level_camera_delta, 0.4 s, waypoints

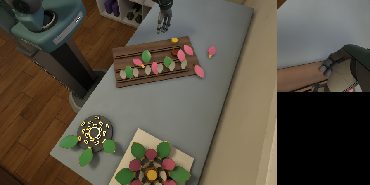R 99 595 628, -25 87 -44, 60 49 63, 30, tips 15 25 124, 21 69 125, 4 69 125. Base. Camera 710, -4 92 39, 100 4 0

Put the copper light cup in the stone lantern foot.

R609522539488424490499t500500500i500500500m500500500 B500500500
